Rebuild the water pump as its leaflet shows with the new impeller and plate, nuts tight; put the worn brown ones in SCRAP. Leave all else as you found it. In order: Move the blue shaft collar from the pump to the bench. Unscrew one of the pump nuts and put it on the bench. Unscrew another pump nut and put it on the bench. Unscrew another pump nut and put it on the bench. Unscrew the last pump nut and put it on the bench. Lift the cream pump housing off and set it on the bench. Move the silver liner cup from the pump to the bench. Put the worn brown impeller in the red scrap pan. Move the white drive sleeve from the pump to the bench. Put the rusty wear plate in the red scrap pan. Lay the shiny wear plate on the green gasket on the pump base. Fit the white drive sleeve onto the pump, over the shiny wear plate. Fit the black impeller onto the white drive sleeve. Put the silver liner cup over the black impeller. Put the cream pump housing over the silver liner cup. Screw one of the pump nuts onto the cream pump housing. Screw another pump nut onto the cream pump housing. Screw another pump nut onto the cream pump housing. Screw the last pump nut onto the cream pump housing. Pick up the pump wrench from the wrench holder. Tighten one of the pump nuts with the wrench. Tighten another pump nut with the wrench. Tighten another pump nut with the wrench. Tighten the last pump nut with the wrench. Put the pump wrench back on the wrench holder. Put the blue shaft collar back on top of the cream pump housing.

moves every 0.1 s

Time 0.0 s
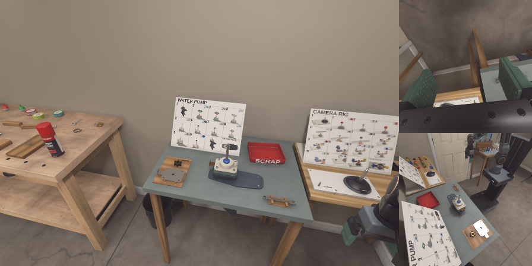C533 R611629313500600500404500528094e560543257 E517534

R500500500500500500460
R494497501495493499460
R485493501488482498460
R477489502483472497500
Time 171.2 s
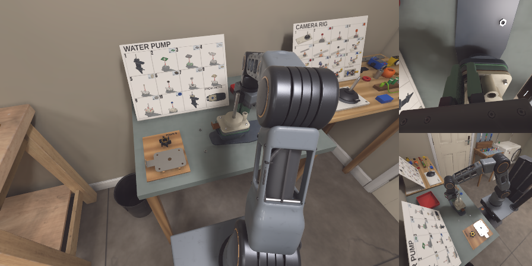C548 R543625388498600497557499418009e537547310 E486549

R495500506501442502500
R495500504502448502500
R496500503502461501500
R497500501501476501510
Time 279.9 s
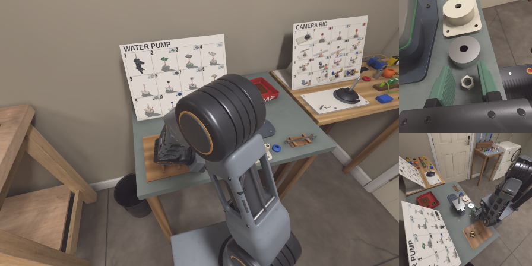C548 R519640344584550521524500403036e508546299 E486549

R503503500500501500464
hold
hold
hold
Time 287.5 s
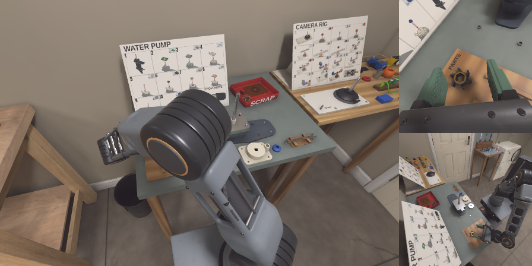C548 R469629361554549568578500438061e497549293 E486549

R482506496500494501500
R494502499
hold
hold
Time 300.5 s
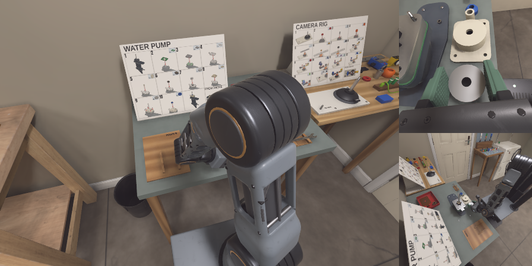C548 R531634348580550534539500408052e518541293 E486549

R495452514
R492446522
R491445526
R490445529
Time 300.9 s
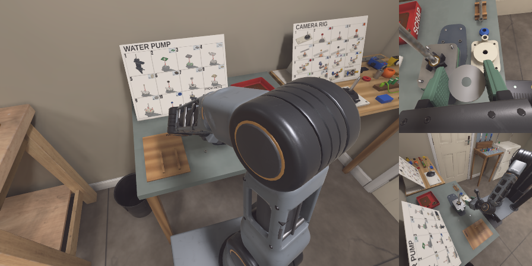C548 R528612357580550533539500408052e525537284 E486549

R490446529
R490446529
R491449528
R493459523
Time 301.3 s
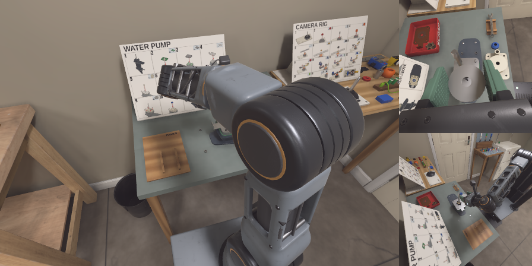C548 R524590369580551533539500408052e525537284 E486549

R495471516
R497485509
hold
hold
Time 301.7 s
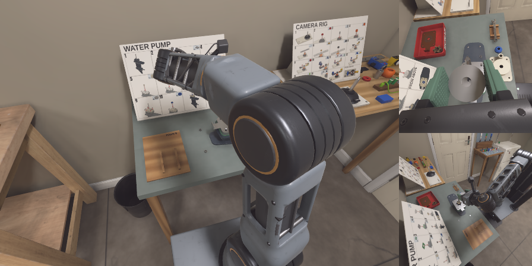C548 R523584372580550533539500408052e524538285 E486549

hold
R510500503
R519500507
R526500509
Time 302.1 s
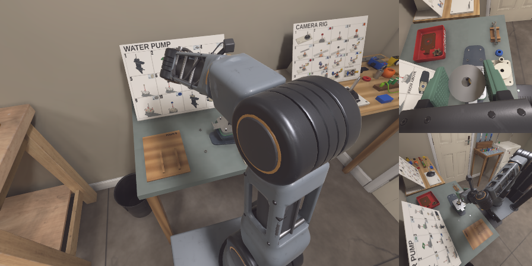C548 R528584374580550533539500408052e525537285 E486549

R525501509
R519506507
R511512504
R505516502
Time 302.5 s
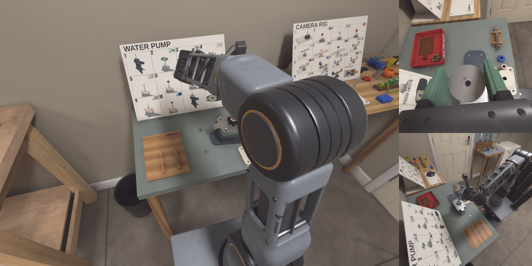C548 R535588376580550533539500408052e527537286 E486549

R502517500
R500515500
R499511500
R500506500
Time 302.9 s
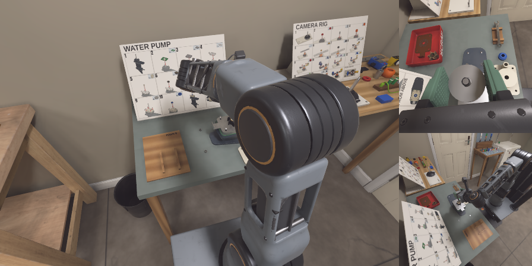C548 R535593377580550533539500408052e526538287 E486549

hold
hold
hold
R500514500
R500529500
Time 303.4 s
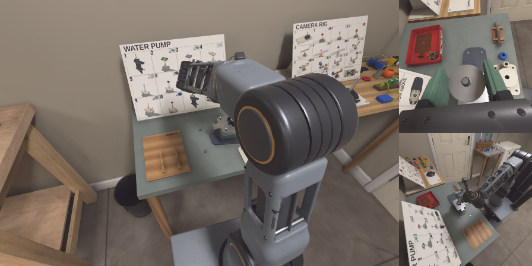C548 R535595377580550534539500408052e526538288 E486549

R500541501
R500543501
R501541501
R501536500
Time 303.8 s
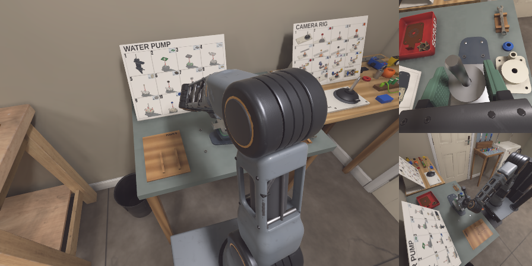C548 R536613377580550533539500408052e523541296 E486549

R500527500
R500519500
R500510500
hold
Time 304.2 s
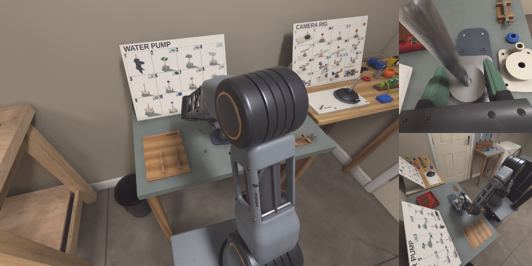C548 R536621377580550534539500408052e521543300 E486549

hold
R500501500500500501519
hold
hold
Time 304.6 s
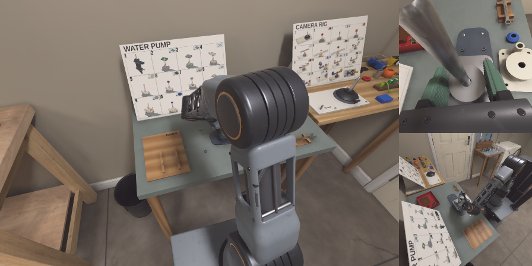C548 R536621377580550534539500408053e521543300 E486549

R500501500500500500500
hold
hold
hold
hold
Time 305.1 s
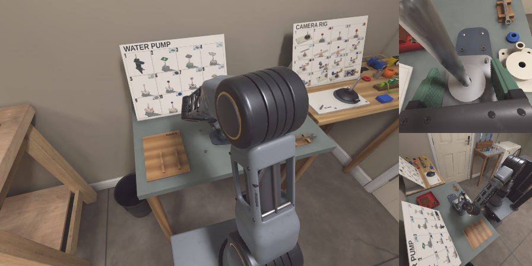C548 R536621377580550534539500408071e521543300 E486549

R491492495
R483483490500500500512
R481478482
R486480475
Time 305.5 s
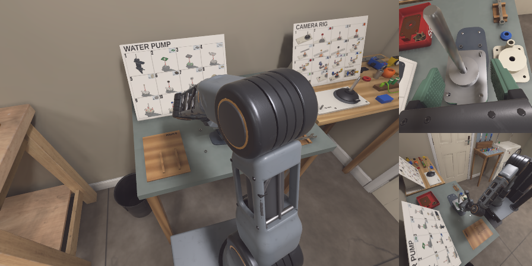C548 R530615372580550534539500408071e521541295 E486549

R495484465
R504490458
R514502460
R521515468
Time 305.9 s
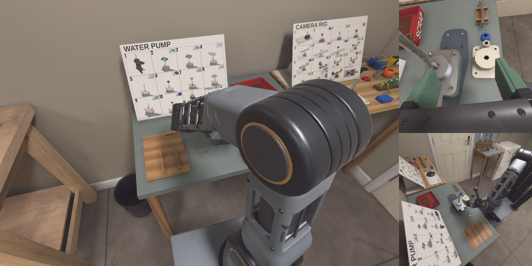C548 R532613356580550534539500408083e526537283 E486549

R528529479
R531536487
R527534492
R520525494
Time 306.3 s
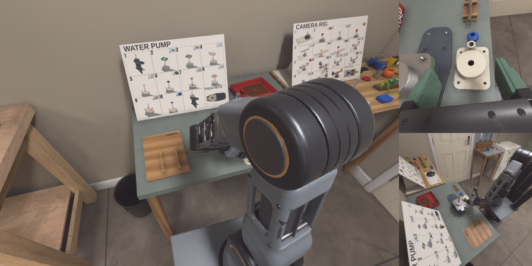C548 R544626351580550534539500408083e527537283 E486549

R510514497
R503505499
hold
hold
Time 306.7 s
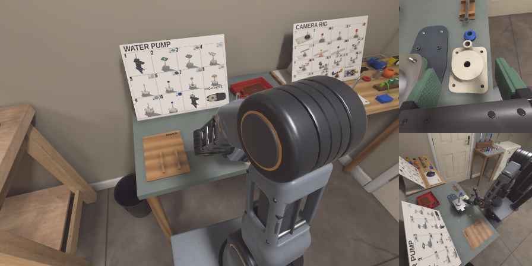C548 R545629350580550534539500408083e527537286 E486549

R508508504500501500500
R516515507
R518518508500501500500
R516516507
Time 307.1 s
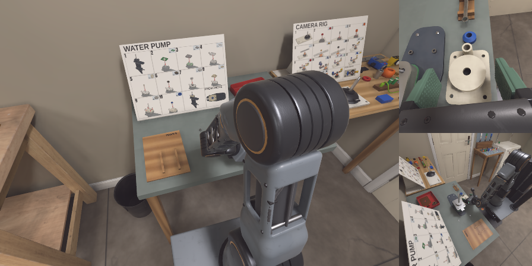C548 R551634353580550533538500407083e526539291 E486549

R514514506
R513512505
R508507503
R502503501500500500460
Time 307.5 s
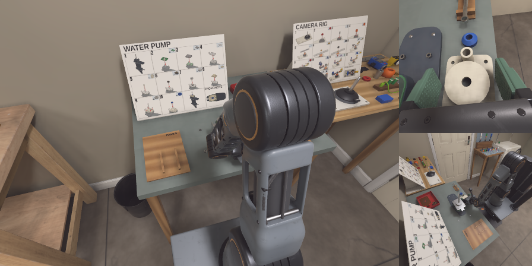C548 R555638355580550533538500407083e526541297 E486549

R500500500500500500460
R500500500500500500460
R500500500
R500500500500500500460
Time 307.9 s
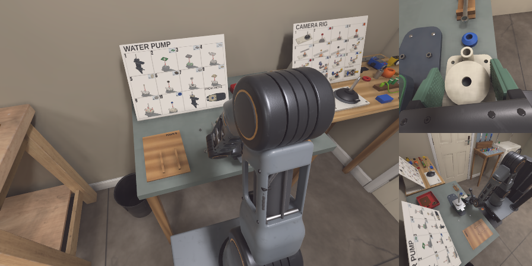C548 R555639355580550533538500407066e526541297 E486549

R500500500500500500460
R500500500500500500490
R500500500500500500490
R500500500500500500490
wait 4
R500490500
R499478500
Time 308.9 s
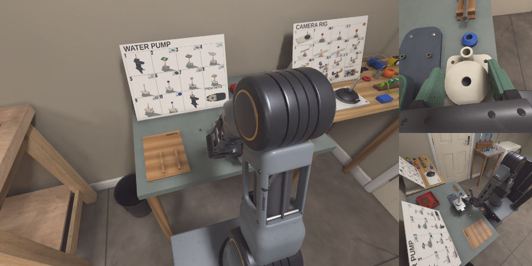C548 R555637354580550533538500407064e527540296 E486549

R495460501
R491446504
R486437505
R484436506
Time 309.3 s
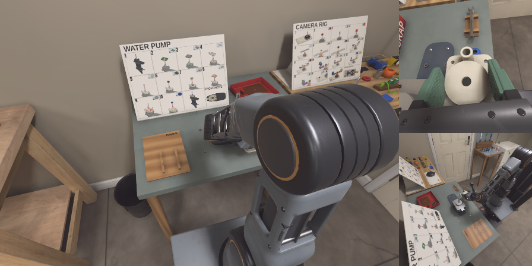C548 R552617356580550533538500407064e531536279 E486549

R482436507
R481437508500499499500
R479442513
R477451519
